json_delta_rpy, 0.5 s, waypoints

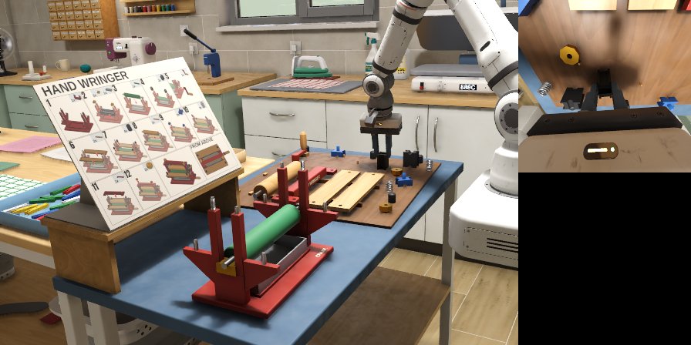R 494 -250 57, 4 -23 -97, 98 18 0, 24. Base. Camera -148 1259 528, 56 -77 -30, -82 -57 -6

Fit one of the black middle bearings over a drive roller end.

{"arm": {"position": {"x": -2.2, "y": 30.1, "z": 57.2}, "rotation": {"roll": 0.0, "pitch": 0.0, "yaw": -1.5}, "grip": 0.00}}
